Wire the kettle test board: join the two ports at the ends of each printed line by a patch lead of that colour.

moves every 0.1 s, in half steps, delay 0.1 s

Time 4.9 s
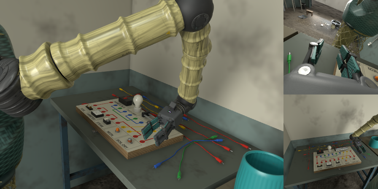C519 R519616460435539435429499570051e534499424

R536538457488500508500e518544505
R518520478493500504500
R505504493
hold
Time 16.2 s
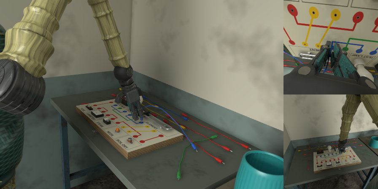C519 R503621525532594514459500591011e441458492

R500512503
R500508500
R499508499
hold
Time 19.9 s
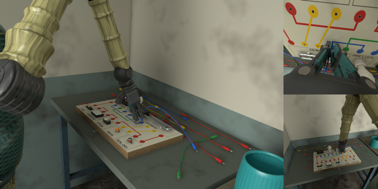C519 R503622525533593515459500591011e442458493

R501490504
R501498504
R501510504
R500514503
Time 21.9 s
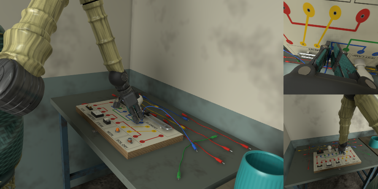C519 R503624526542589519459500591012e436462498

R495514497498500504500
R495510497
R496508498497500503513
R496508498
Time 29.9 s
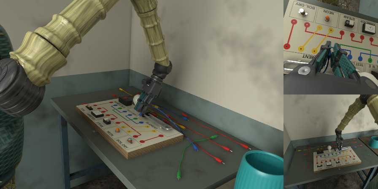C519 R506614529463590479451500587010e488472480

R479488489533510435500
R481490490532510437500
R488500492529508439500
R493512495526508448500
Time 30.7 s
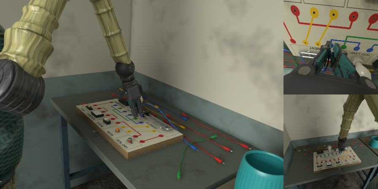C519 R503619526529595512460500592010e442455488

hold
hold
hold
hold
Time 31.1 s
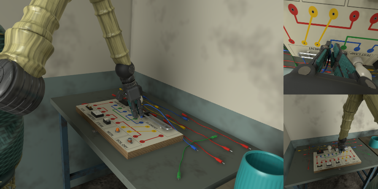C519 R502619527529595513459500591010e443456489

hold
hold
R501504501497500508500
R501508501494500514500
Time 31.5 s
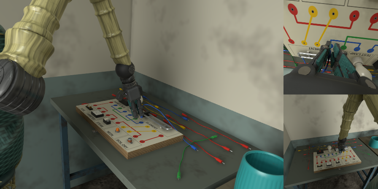C519 R502619527528595513459500591010e443456489

R504512502494500514500
R501516501495500510500
R499516501497500505500
R500514500
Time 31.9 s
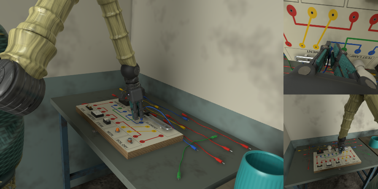C519 R503622527520598509460500592011e451457488

R499512499
hold
hold
hold
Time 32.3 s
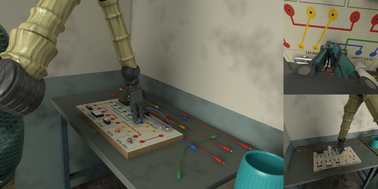C519 R503623527519598509460500591010e453459489

hold
R499504499
R499510499
R499514499500500503500
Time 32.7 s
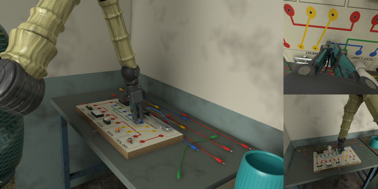C519 R503624527520598509460500591010e453459489

R500518500498500504500
R500520500
R500520500
hold
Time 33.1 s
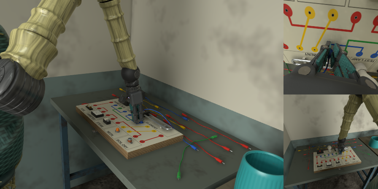C519 R503625527519598509460499591010e454460490

hold
R500512500
R500506500
R500502500499500501500
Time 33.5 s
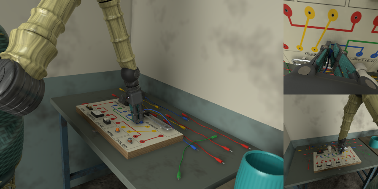C519 R503625527519598509460499591010e454460490

R499500501499500501513
hold
R500500500500500500500
hold
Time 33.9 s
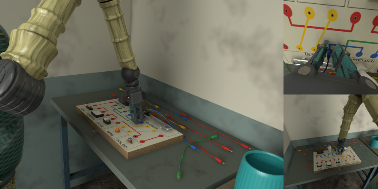C519 R503625527519598508460500591024e454460490

R500498500
hold
hold
hold
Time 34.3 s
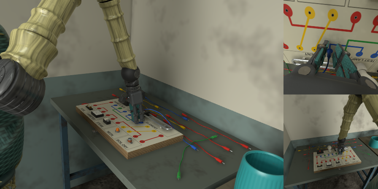C519 R503625527519598509460500592024e454460490

hold
R488476495497500508500
R481450488492498518500
R493428474483488526500
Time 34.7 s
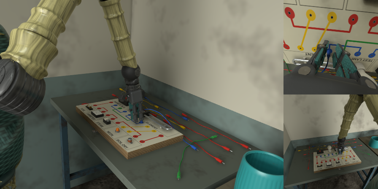C519 R501622527515599507459500591024e454458488

R513422464474476531504
R546438453467462529500
R575460443462450526507
R587482438458446522500
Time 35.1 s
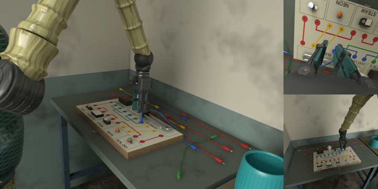C519 R507608518496599489440507580031e463452474

R591494437457446517507
R593500436454444512500
R594500434453444505508
R597500434452446497500
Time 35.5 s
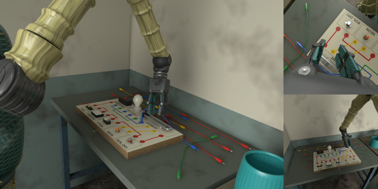C519 R526607504496590456413518546046e475459476

R598500436451446493506
R598506436453448486500
R594518437457450482500
R582538445464456481500e474580588
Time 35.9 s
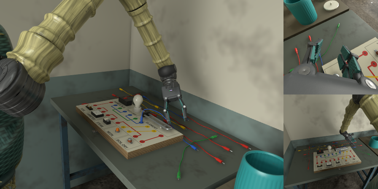C519 R547608490522570432405532502057e472470491

R569556457471464483500e481590584
R550560469480474486500e485586573
R531550480486482488503e487572555
R513528491e490540531
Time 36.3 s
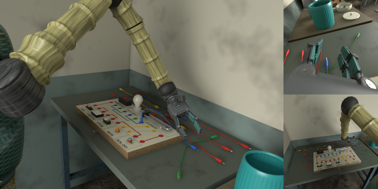C519 R560619482544553428411539475057e469487507

hold
hold
hold
R500500500
hold
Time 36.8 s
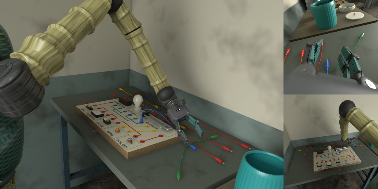C519 R561621481547551428413541472060e468492511

hold
R504506504501492510491
R508514509502486523475
R513522515502480536500
R515528519503474545481
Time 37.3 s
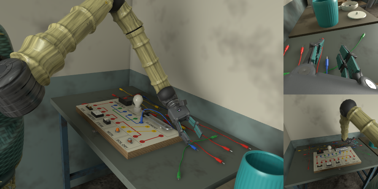C519 R562623482547555431412534467039e471490508

R515530519500474548500
R515532519499478544497
R509534513501486528500
R503534506501494513500
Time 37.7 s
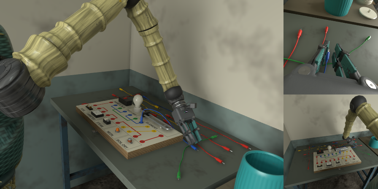C519 R565629486537569438412505452020e488486494

R499522501
hold
hold
R500506500501500501479
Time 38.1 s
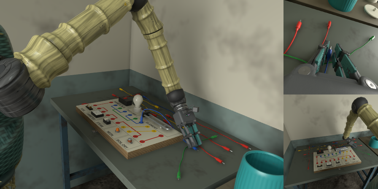C519 R566633487535571439414500450020e492489492

hold
hold
hold
R497504500
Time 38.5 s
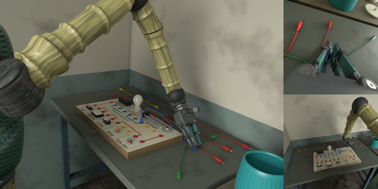C519 R566633487535572440414500449011e492489492

R501490507
R506476522
R519476548e507500493
R527486569e512520505
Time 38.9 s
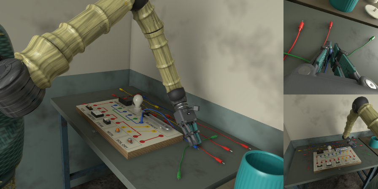C519 R567631489535572440414500449010e492488491

R534496580e513534515
R531502577e512538519
R521514554e509538519
R510524529501500499514e506532516
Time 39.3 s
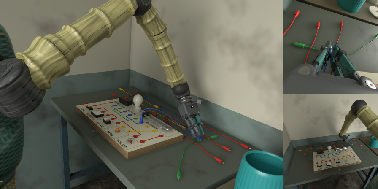C519 R573630505534572439413499450010e495494493

R505520512e504520510
Re501506504
hold
hold
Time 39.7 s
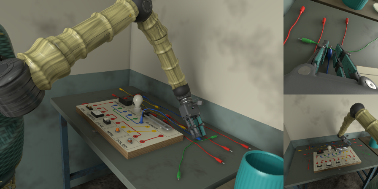C519 R575633509535572440413500450024e496498496

hold
hold
hold
hold
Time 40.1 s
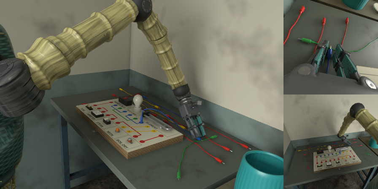C519 R575633509535572440413500450024e496498496

R499500501489498494500
R496500504477494486500
R492498509464492478500
R491498511456492472500
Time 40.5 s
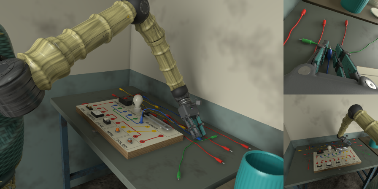C519 R575633509539565435414500448025e492502501

R492498509455492471500
R492498509459494472500
R495502507470494479500e464570543
R496508504480496486500
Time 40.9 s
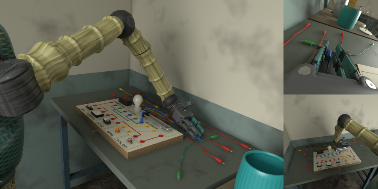C519 R573633511552534422417500444025e479519517

R497508500
R497514500
hold
hold
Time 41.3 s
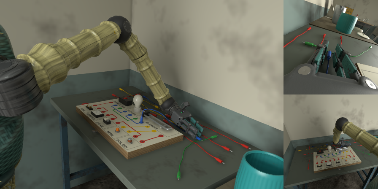C519 R573632511555527421418501443025e477523520

hold
hold
R497502500
R496496501
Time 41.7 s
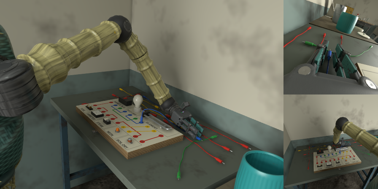C519 R573633511555528421418501443025e477522519

R497500503496498498500
R499508501503498503500
R499508499505500506500
R499504499508500506500
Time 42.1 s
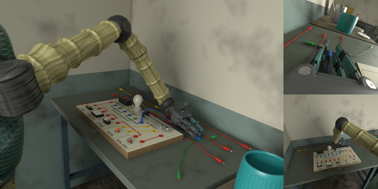C519 R573633512555529422418501442025e477522520

R500498500508500506500
R500494500509500508500
R500494500509500508500
R500494500511500506500
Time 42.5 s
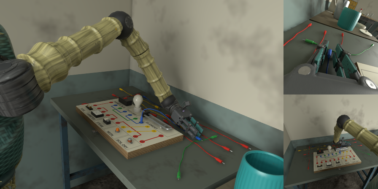C519 R573633512554537424418500442025e479517517

R500494500511500506500
R499496499509500508500
hold
R500498500503500503500
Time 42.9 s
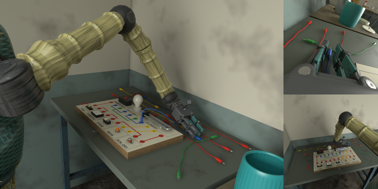C519 R573632511552545427418500442025e481511514

hold
hold
hold
R501500499505500503500
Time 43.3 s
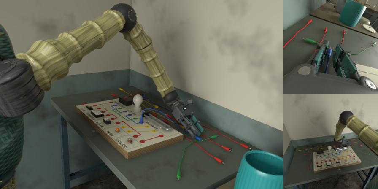C519 R573632511551546428418500442025e482510513

R504500499510500505475
hold
hold
hold
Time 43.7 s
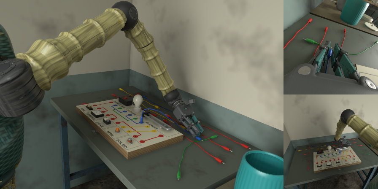C519 R573632511550550430418501442006e483508511

R499496501
R497478500501500501500
R494456503503498503500
R482434510508488506500e482424471
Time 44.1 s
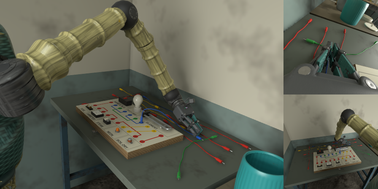C519 R573630511550551430418500442006e483506510

R466422522514476512500
R449422533522462521500
R435432542525452528500
R441458536521458527500
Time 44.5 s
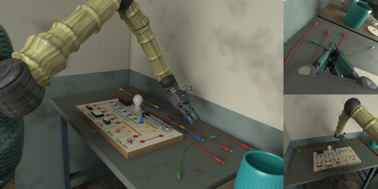C519 R567615516556562444430500429000e476486502

R469486520
R495504507503496506500
hold
hold
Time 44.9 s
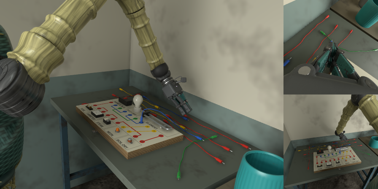C519 R559610521557573462444500417000e474473492

hold
hold
hold
hold
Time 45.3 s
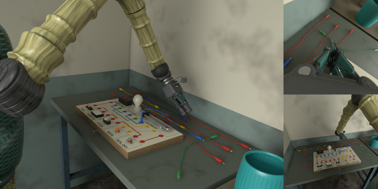C519 R559610521557573462444500417000e474473492

hold
hold
hold
hold
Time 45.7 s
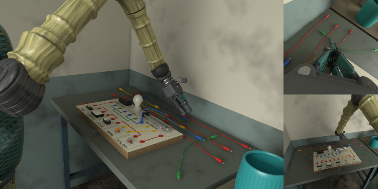C519 R559610521557573462444500417000e474473492

hold
hold
hold
hold
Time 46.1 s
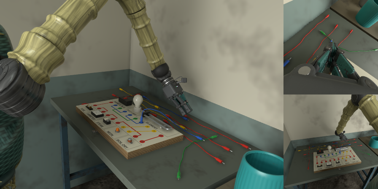C519 R559610521557573462444500417000e474473492

hold
hold
hold
hold
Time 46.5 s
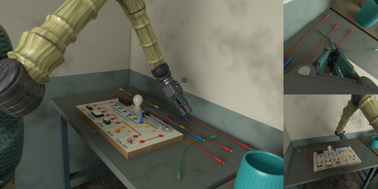C519 R559610521557573462444500417000e474473492

hold
hold
hold
hold
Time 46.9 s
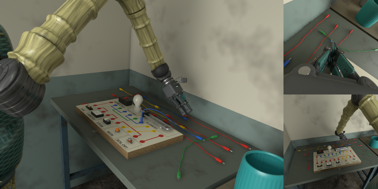C519 R559610521557573462444500417000e474473492

hold
hold
hold
hold
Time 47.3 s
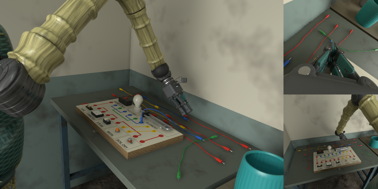C519 R559610521557573462444500417000e474473492

hold
hold
hold
hold
